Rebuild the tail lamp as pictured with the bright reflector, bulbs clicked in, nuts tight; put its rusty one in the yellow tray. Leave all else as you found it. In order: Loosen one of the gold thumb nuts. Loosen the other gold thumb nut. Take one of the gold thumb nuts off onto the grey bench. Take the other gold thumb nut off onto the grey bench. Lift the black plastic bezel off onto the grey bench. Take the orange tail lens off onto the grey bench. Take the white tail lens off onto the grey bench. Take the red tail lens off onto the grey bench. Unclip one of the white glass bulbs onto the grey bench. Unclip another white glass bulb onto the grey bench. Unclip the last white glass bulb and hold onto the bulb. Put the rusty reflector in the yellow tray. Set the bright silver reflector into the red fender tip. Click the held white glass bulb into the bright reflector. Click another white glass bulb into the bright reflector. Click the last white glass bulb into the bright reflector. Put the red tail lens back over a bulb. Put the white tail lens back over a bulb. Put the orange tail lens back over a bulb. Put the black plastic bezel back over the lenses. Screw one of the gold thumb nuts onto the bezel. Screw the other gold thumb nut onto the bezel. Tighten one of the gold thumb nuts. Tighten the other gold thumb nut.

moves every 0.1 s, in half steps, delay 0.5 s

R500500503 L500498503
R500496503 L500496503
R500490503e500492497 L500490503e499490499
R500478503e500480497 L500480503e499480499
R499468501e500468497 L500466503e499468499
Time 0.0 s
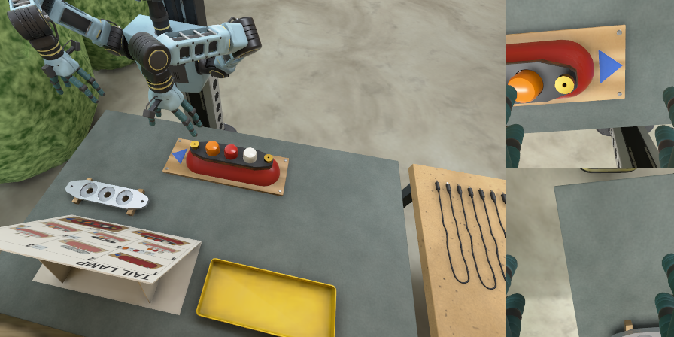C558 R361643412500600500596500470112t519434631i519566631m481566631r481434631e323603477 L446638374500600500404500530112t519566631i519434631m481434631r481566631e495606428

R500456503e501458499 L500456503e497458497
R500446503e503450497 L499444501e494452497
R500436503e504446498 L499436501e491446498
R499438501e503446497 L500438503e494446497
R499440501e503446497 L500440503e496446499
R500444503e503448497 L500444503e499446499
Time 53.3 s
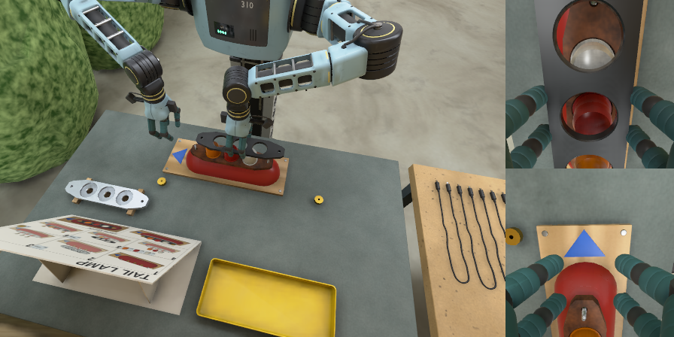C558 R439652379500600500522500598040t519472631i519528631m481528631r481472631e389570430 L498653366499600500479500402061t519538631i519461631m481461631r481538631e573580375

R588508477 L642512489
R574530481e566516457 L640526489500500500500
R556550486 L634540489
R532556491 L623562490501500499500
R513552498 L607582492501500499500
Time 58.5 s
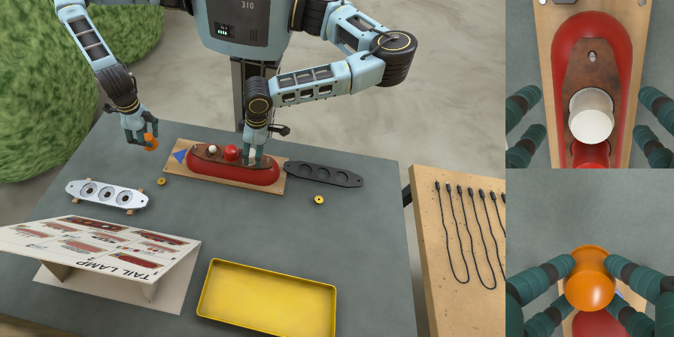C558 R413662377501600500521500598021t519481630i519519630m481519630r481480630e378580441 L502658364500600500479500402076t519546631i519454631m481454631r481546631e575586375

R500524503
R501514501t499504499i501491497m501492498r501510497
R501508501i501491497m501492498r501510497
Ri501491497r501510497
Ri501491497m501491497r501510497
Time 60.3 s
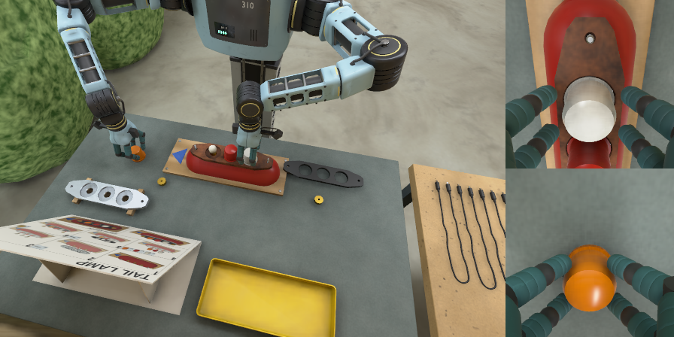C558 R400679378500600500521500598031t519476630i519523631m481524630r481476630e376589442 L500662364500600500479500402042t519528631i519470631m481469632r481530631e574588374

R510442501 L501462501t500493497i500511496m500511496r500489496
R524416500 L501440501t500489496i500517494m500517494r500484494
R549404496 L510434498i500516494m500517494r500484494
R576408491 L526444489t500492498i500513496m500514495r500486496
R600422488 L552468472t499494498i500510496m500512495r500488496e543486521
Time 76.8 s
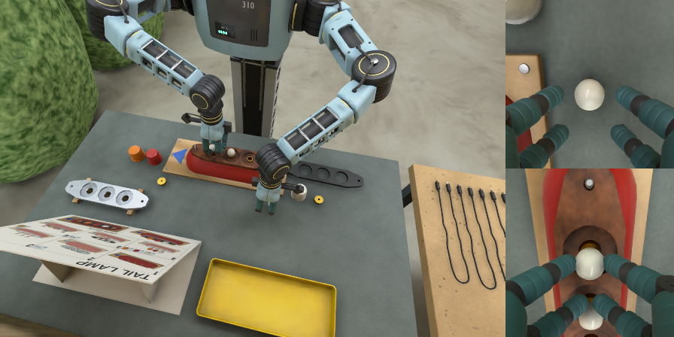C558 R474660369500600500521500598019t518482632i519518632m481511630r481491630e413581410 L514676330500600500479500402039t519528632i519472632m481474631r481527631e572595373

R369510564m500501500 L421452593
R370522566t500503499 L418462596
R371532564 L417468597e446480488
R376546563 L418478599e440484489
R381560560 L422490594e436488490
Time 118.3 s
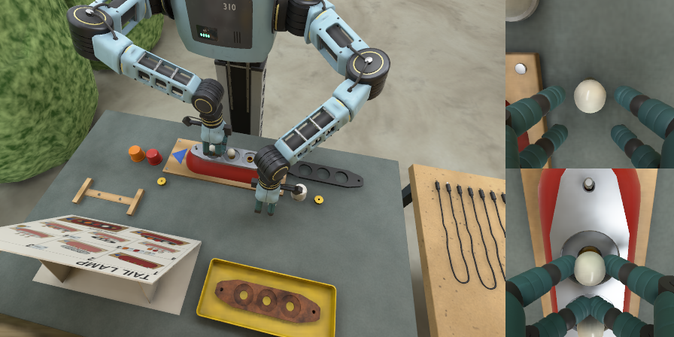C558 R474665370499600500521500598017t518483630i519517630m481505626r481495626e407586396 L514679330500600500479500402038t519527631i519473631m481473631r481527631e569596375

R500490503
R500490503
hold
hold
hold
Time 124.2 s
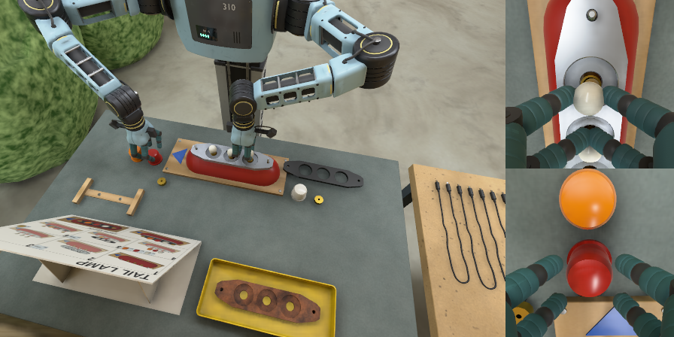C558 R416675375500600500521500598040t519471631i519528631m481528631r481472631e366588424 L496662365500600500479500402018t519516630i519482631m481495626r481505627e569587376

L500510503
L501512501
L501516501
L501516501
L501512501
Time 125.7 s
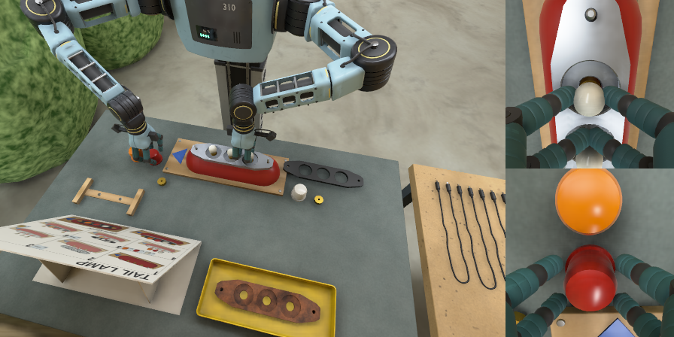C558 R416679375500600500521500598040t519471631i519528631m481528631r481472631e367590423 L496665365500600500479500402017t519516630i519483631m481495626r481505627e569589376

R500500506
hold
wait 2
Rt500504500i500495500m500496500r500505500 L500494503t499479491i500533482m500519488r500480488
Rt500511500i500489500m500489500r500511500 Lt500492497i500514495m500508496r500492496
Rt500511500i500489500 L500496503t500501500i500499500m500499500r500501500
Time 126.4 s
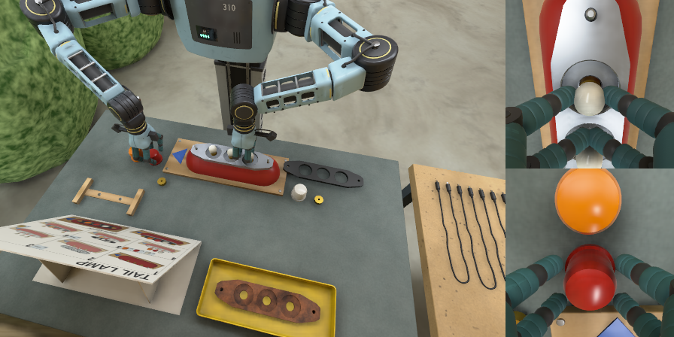C558 R416679375500600500521500598040t519471631i519528631m481528631r481472631e367590423 L496664365500600500479500402018t519517630i519483631m481495626r481505627e569589376

Rt500502500i500495499m500495499r500505499 Lt500503500i500497500m500497500r500503500
Rt500504498i500490497m500491497r500510496 Lt500504500i500495500m500496500r500505500
Rt500508497i500485494m500485495r500516494 Lt500511499i500489499m500485502r500515502
Rt500509497r500516494 Lt500511500i500491500m500483504r500517504
Lt500506500i500495500m500484503r500516503
Lm500490502r500510502
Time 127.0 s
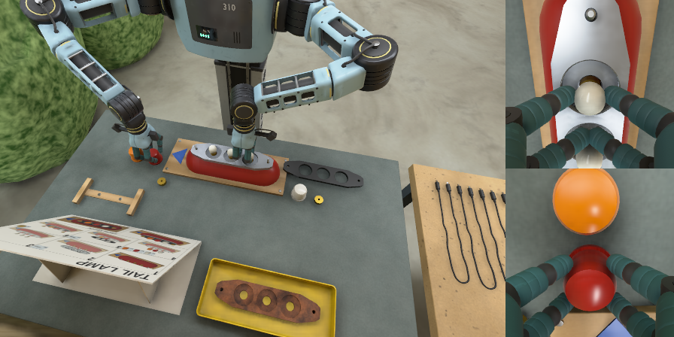C558 R416679375500600500521500598025t519479631i519521631m481521631r481479632e367590423 L496664365500600500479500402023t519519631i519480631m481493627r481507627e569588376

R500496503 L501496501t500498500m500494501r500506501
R500484503 L504482501
R501466501r500516494e500478503 L510464498
R514436499 L528456487e526484516
R530410497 L550458475e545484528
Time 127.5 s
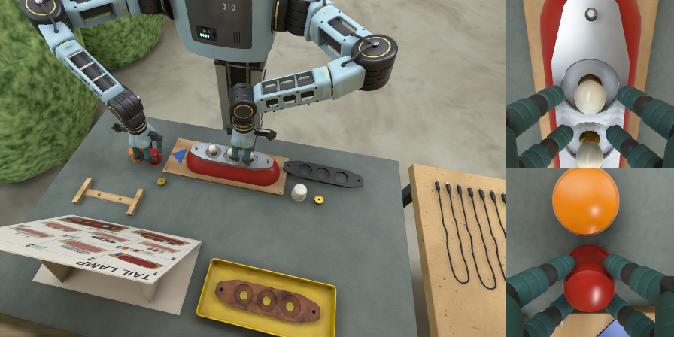C558 R416679375500600500521500598021t519481630i519519630m481518630r481480631e367590423 L496664365500600500479500402041t519529631i519472631m481476630r481525630e569588376

R556400494 L577474459e556490537
R582406493 L600492450
R604420489 L609508442
R620436487 L613520441
R625448487 L613528441
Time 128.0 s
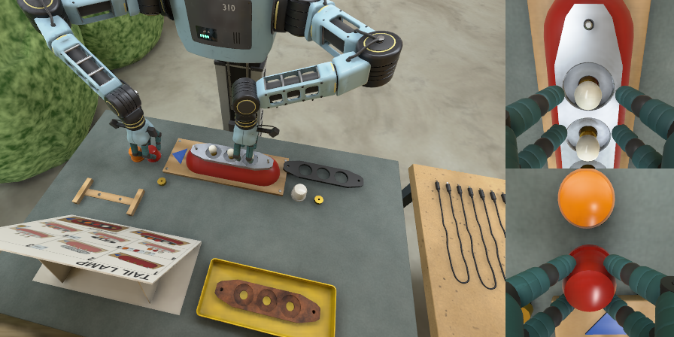C558 R417670375500600500521500598020t519482629i519519630m481517630r481480631e367585424 L500658363500600500479500402040t519528631i519472631m481473631r481527631e573586378

R628452487 L612534442
R628456490 L606544445
R630458488t500504499i500486495m500491496 L597552450
R630464488m500490496 L572552463
R631470487 L546548477
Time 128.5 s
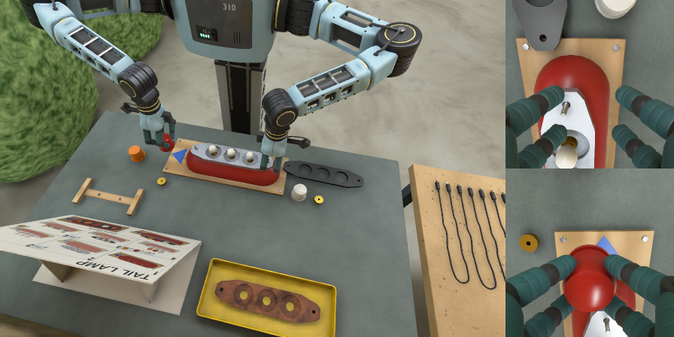C558 R438654372499600500521500598020t519483629i519519630m481517630r481480631e377577413 L522659351499600500479500402039t519528631i519472631m481473631r481528631e587588389

R627486488 L522532490
R620504490
R596530493
R568554494
R535570497
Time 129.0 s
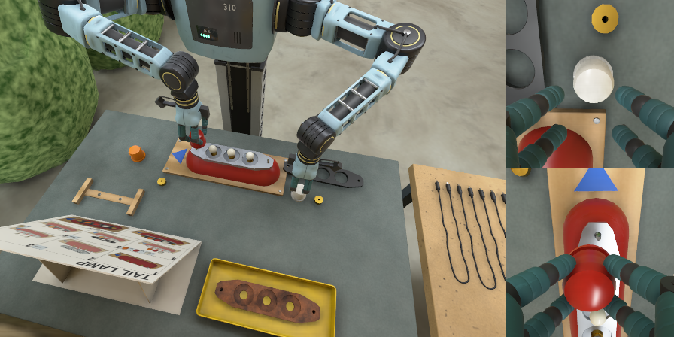C558 R466646369499600501521500598021t519481630i519519630m481518630r481480630e398575401 L540669341500600501479501402039t519528631i519472631m481473631r481528631e591592394

R514570499
R501552501
hold
hold
hold
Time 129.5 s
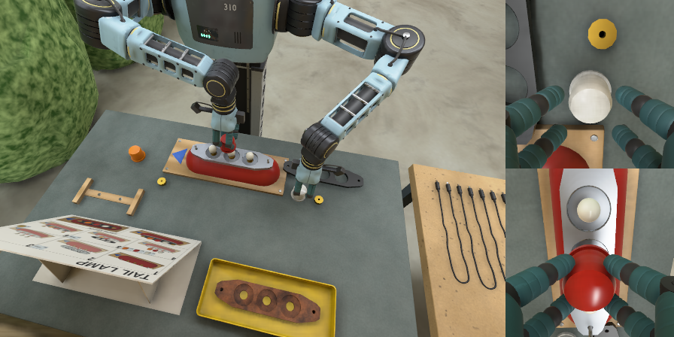C558 R485652367499600501521499598021t519481630i519519630m481518630r481480631e416580396 L541672341500600500479500402039t519528631i519472631m481473631r481528631e591593394

hold
hold
hold
R496498502t499506498i501487496m501488496r501515495 L497498503
L496498502
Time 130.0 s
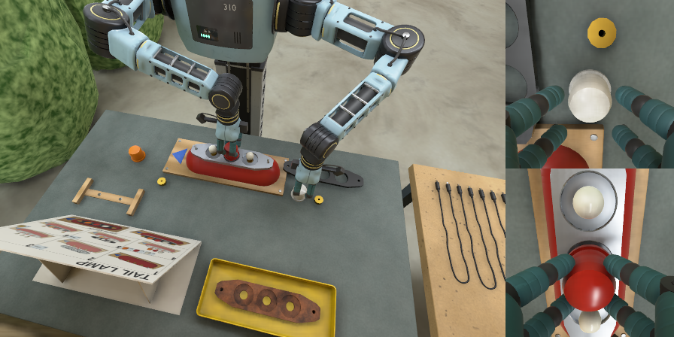C558 R486659367500600500521500598021t519481630i519519630m481518630r481480631e417583395 L541672341500600500479500402039t519528631i519472631m481473631r481528631e591593394

R496498502
hold
Ri501487495m501488496r501515495
R499500501
hold
Ri501487495m501488496r501515495 L499502504
R499502504i501487495m501488496r501515495 L499516504e495500493
R499506504i501487495m501488496r501515495 L499532504e491502489
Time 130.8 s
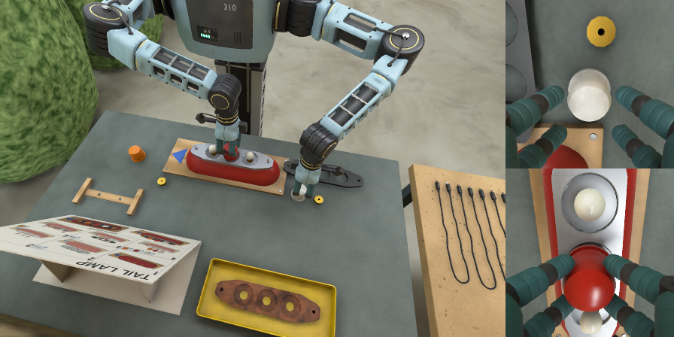C558 R485659367500600500521500598021t519481630i519518630m481518630r481480631e417583395 L541672340500600500479500402039t519528631i519472631m481473631r481528631e591593393

R499512504i501487495m501488496r501515495 L499538501
R500516503i501487495m501488496r501515495 L499534501
R500514503i501487495m501488496r501515495 L499522501
R500512503i501487495m501488496r501515495
Ri501487495m501488495r501515494
Ri502487495m502488495r502515494
R497502503i502487495m502488496r502515495
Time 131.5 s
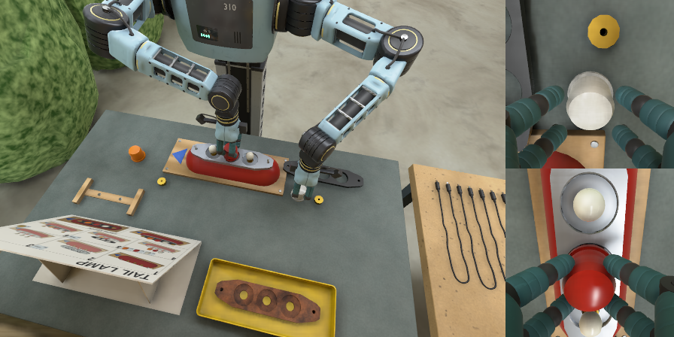C558 R485660367500600500521500598021t519481630i519518630m481518630r481480631e417584395 L541677341500600500479500402039t519528631i519472631m481473631r481528631e590593392

Rt499507498i502488495m502488496r502515495
Ri502488495m502488496r502515495
Ri502487496m502488496r502515495
R497500503t499503499i501494498m501494498r501508498 Lt500489500i500511500m500511500r500489500
Rt501500500i500500501m500499500r500499500 Lt500497500i500505499m500504499r500495499
Rt500498500i500502500m500502500r500498500 Lt500497500i500504500m500503500r500496500
Rt500496500i500504500m500504500r500496500 Lt500495500i500505500m500504500r500495500
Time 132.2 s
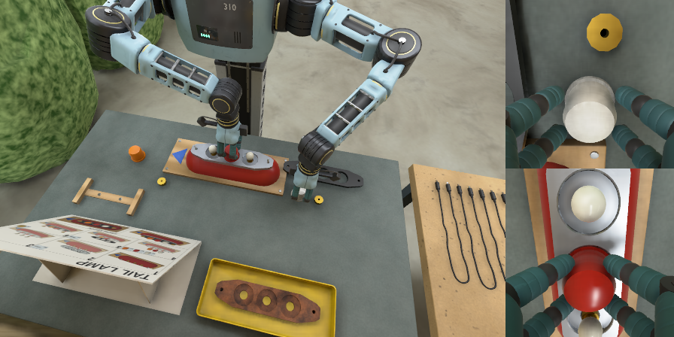C558 R486662367500600500521500598021t519481630i519518630m481518630r481480630e417585395 L541679341500600500479500402039t519528631i519472631m481473631r481528631e590594392

Rt499493500i500507500m500507500r500494500 Lt500496500i500504500r500501500
Rt499492501i500508500m500508501r500493500 Lt500496500i500502500r500501500
R499498501t499495501r500495500 Li500505498m500504499r500495498
Rt500498501i500503500m500503501r500498500 Lt500494498i500511497m500509497r500488497
R499486501 L499490504t500490496i500517494m500515494r500482494
R497468503 L499476504t500489496m500515494r500484495
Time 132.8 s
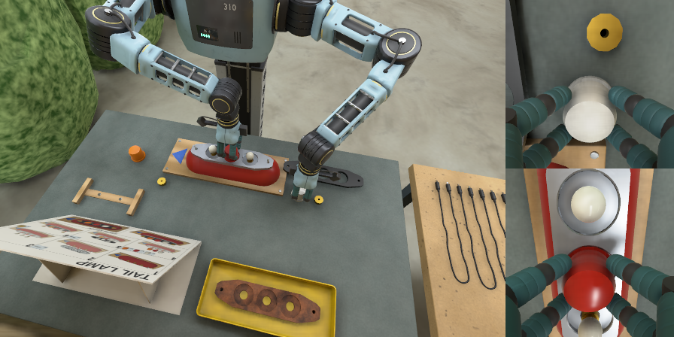C558 R485662367500600500521500598030t519477630i519522631m481522630r481476631e417585395 L541679341500600500479500402025t519520631i519479631m481479631r481521631e590594392

R490444505 L492450506
R479420505 L482420511t499491497
R452418511 L464400522t499492497
R420436514 L442396534
R389466518e404470532 L422406548
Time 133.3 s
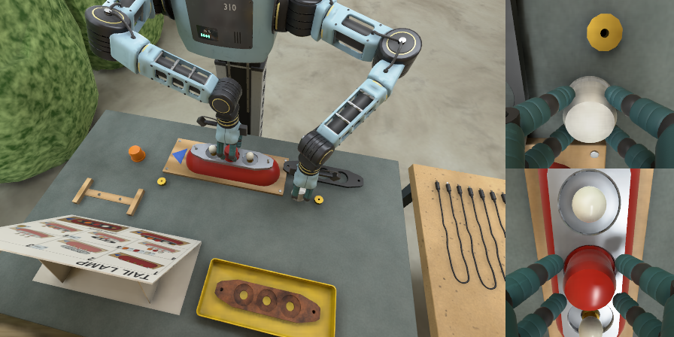C558 R485661367500600500521500598040t519472631i519528631m481528631r481472631e417584395 L541678341500600500479500402021t519519630i519481631m481481630r481519630e590593392

R369494519 L404422556e476472473
R362514521 L394438563e464472462
R358526522 L389448566e452470454
R358532522 L389460569e441474449
R358534522 L390470568e434474448
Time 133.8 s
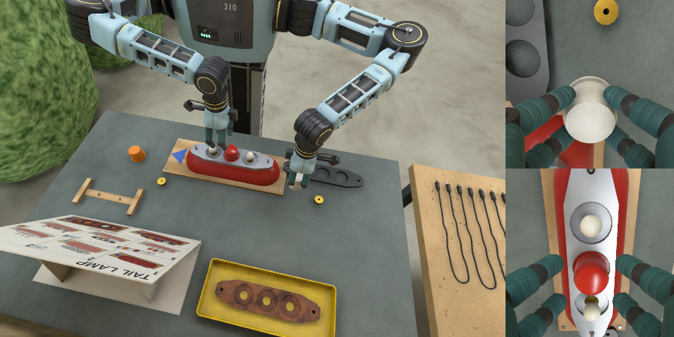C558 R474647369500600499521501598040t519472631i519528631m481528631r481472631e405576399 L533659345500600499479499402021t519518630i519481631m481481630r481520631e591589393

R358536522 L404490558
R358538525 L427518545
R360540524 L453544531
R362544524 L477560517
R365550521 L492556509
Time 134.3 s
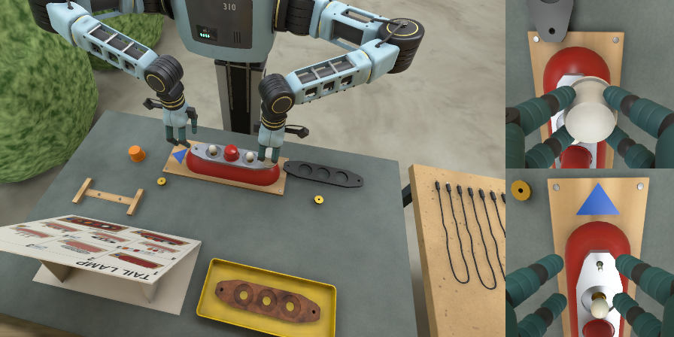C558 R445652372501600499521500598040t519472631i519528631m481528631r481472631e381576410 L510649358501600499479499402020t519518630i519481631m481481630r481520631e581583384

R369558522 L499536504
R388562520e467528557
R419562515
R451550509 Lt499495499i500513496m500512496r500487496
R478530507 Lt499496499i500510497m500509497r500490497
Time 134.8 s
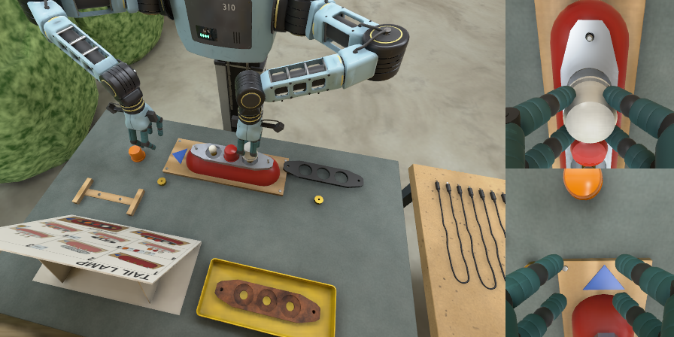C558 R416660376501600500521500598040t519472631i519528631m481528631r481472631e364582428 L500657364501600500479500402020t519518630i519481631m481481630r481520631e573585378

hold
hold
hold
hold
hold
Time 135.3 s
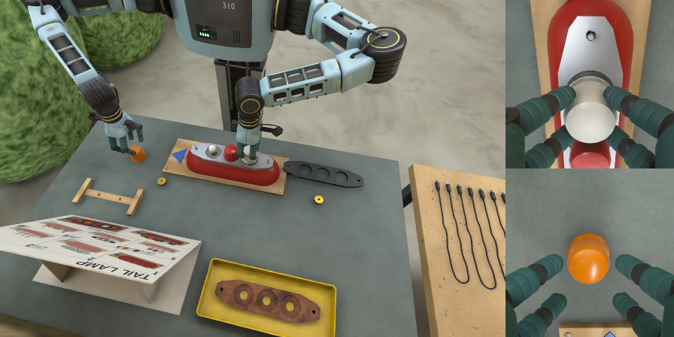C558 R400671378500600500521500598040t519472631i519528631m481528631r481472631e359587437 L500659364500600500479500402021t519519630i519481631m481481630r481520631e573586378

R503498500 L503500503
L504500501
hold
hold
hold
hold
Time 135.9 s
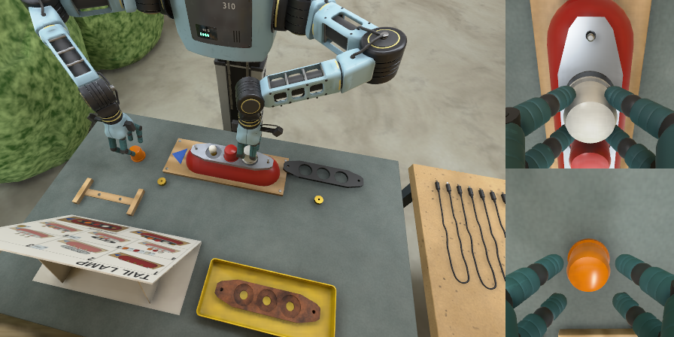C558 R399672378500600500521500598040t519472631i519528631m481528631r481472631e359587437 L500659364500600500479500402022t519519630i519481631m481481630r481520631e573586378

R501510501e501514499 L500502503e500512500
R501522501 L500506503e496512499
R501530501 L500512503
R501530501 L500514500
R501528501 L501516501
R501522501 L501512501
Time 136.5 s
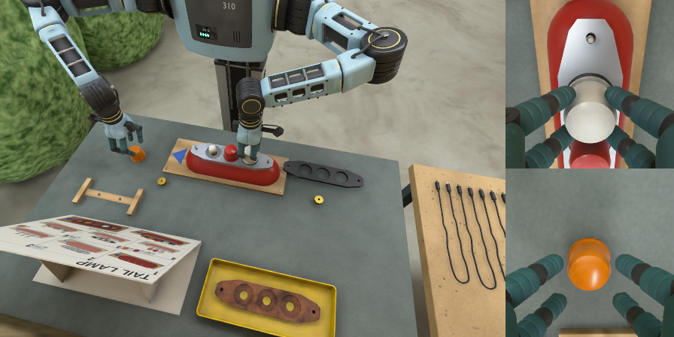C558 R400672378500600500521500598040t519472631i519528631m481528631r481472631e359587436 L500659364500600500479500402022t519519630i519481631m481481630r481520631e574586378

R501514501
hold
R500502503 L501502501t500494498i500512496m500511496r500488496
Lt500493498i500513495m500513496r500486495
Lt500491497i500515494m500514495r500484494
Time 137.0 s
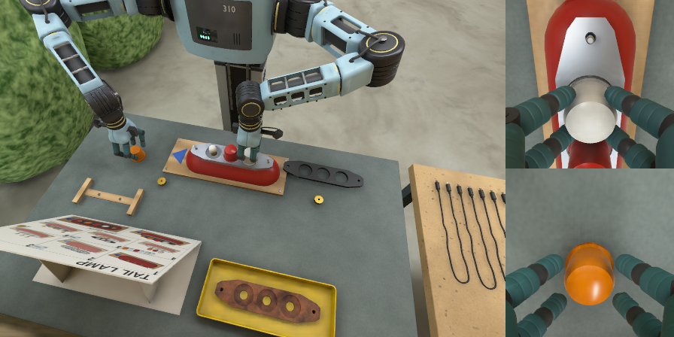C558 R400678378500600500521500598040t519472631i519528631m481528631r481472631e360590435 L500662364500600500479500402022t519519630i519481631m481481630r481520631e573588378

hold
Rt500512500i500489500m500489500r500511500 Lt500496499i500508498m500507498r500492498
R501498501t500503500i500496500m500495499r500504500 L501500501t500501500i500499500m500499500r500501500
Rt500506498i500490498m500489497r500510498 Lt500503500i500498500m500498500r500503500
Rt500505500i500496500m500497500r500505500 Lt500505500i500496500m500496500r500504500
Rt500505500m500501500r500501500 Lt499511500i500488500m500489500r500511500
Rt500501500i500498500m500498500r500503500 Lt499518501i500481500m500481500r500518500
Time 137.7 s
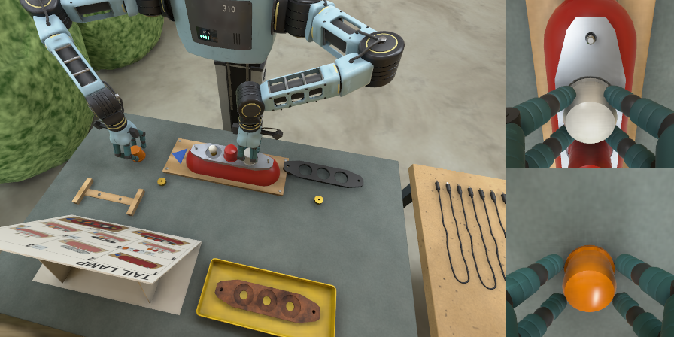C558 R400679378500600500521500598040t519472631i519528631m481528631r481472631e360591435 L500662364500600500479500402021t519518630i519481631m481481630r481519630e573588378

Rt500503498i500490497m500489497r500509497 L500498503t499513501i500485500m500486500r500514500
Rt500504498i500488496m500487496r500511497 Li500492500m500492500r500508500
R501492501t500505498r500510497 L501488501
R501480501i500491497m500492497 L504472501
R517462499t499506498i500491497 L518456501
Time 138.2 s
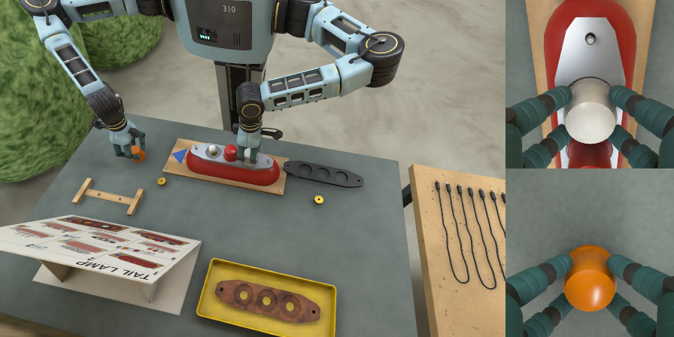C558 R400679378500600500521500598025t519480631i519522631m481522631r481479631e360591435 L500662364500600500479500402036t519527630i519474631m481474631r481526631e573588378

R542448498r500510497 L540450501500500503500
R570438494i500490497 L571462497
R596436490t500507498i500489496m500491497r500510496 L600488494
R610440489i500488496m500490497r500511496 L621512491501500501500
R617444487t500508498i500487496r500511496e549470428 L631530492501500501500
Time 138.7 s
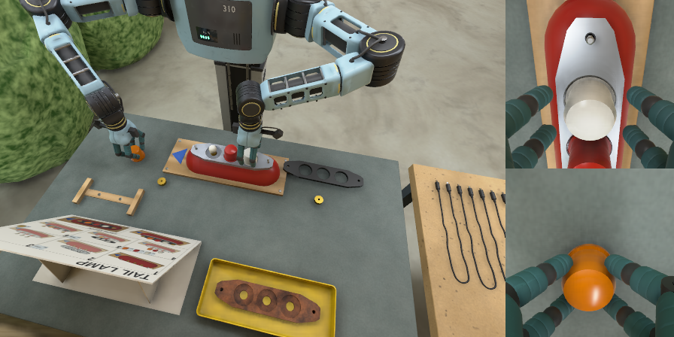C558 R400677378500600500521500598024t519479630i519519630m481518630r481480631e360590435 L501660364500600500479500402058t518537631i519463631m481463631r481537631e575587379

R620448487i500486495m500489496r500511496e556470427 L634540492
R620448490e563470428 L634544492500498500500
R620450490r500512496e570474429 L634548492500498500500
R621452488e575476433 L633550494
R621454488 L630558494500500500500
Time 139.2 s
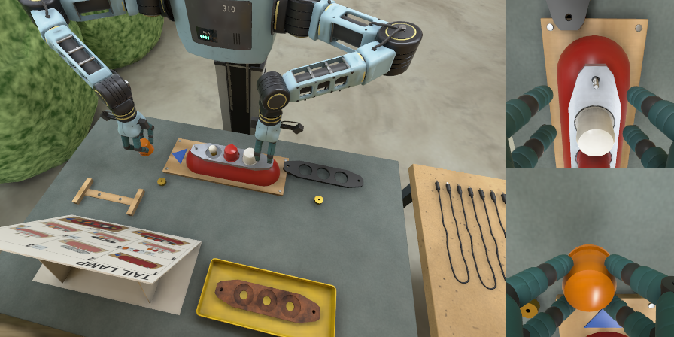C558 R417665376499600500521500598023t519480630i519519630m481517630r481482630e366585425 L518656362498600500479500402058t518537631i519463631m481463631r481537631e591589394

R621454488 L623566493500500500500
R618460489 L603570496500500500500
R616472489 L572566498500500500500
R600494491 L541550499
R575520495
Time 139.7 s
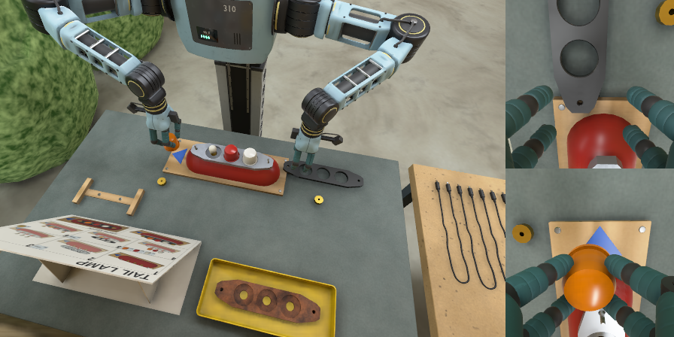C558 R442655373499600500521500598023t519480630i519519630m481518630r481481630e381579410 L546665360496600501480500402058t518537631i519463631m481463631r481537631e602595414

R545544498
R520560499
R504556501
R500536503
hold
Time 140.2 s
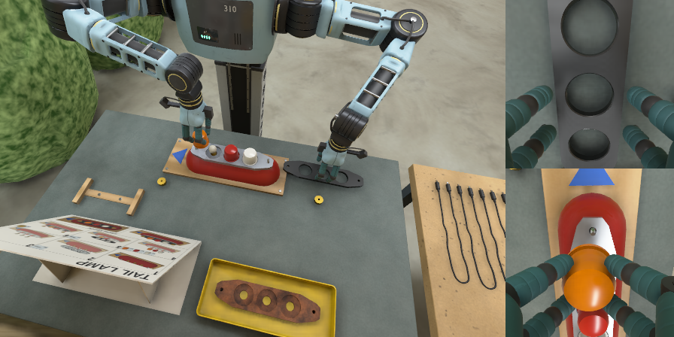C558 R466649371499600501521500598023t519480630i519519630m481518630r481481630e399578400 L563678359495600501479500402058t518537631i519463631m481463631r481537631e604596419

hold
hold
hold
hold
hold
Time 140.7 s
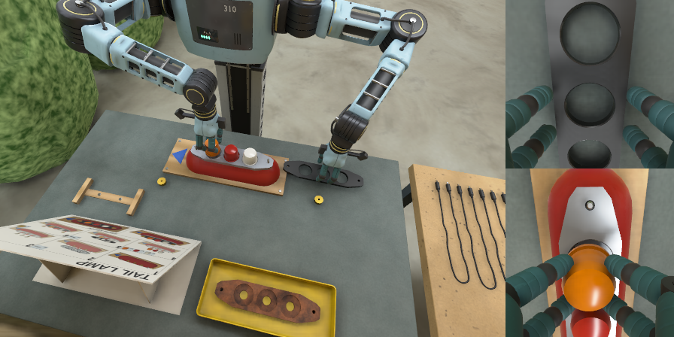C558 R471659370500600500521500598023t519480630i519519630m481518630r481481630e402583398 L564679359496600501479500402058t518537631i519463631m481463631r481537631e604596419

R496500502 L497498503
L496498502
hold
R497498503
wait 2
R499502504 L500506503t500509500i500491500m500491500r500509500
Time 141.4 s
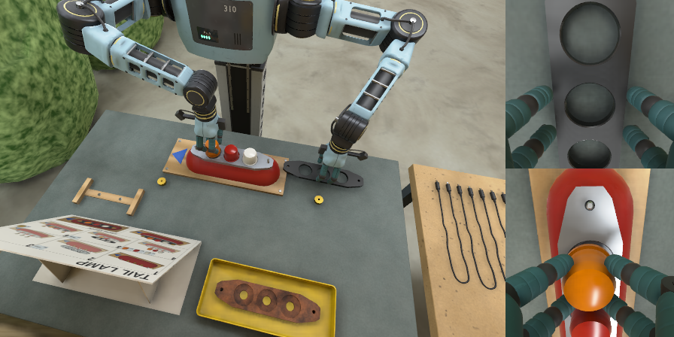C558 R470659370500600500521500598023t519480630i519519630m481518630r481481630e402583398 L563679359496600501479500402058t518537631i519463631m481463631r481537631e604596419

R500506506 L500514503
R502512504 L500522503
R502516504 L500526503m500496500
R500516503 L499520504
R499512504 L499512504
R497508503
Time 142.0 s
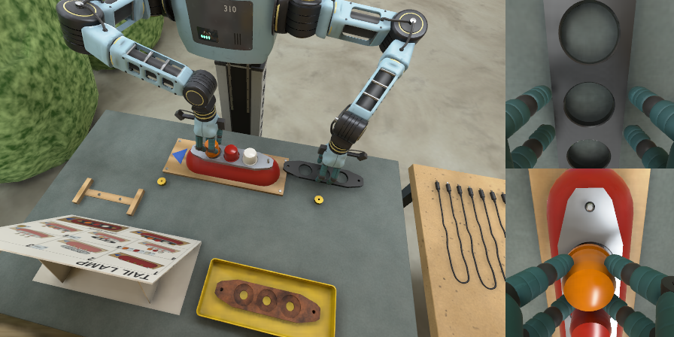C558 R470659370500600500521500598023t519480630i519519630m481518630r481481630e402583398 L563680359496600501479500402069t518543631i519458631m481458631r481542631e604596419

hold
hold
R497500503t499506498i501489496m501492497r501510497 Lt500495500i500505500m500506500r500494500
Rt500502499i500496499m500497499r500503499
Rt500499500i500501500m500501500r500499500 Li500505500
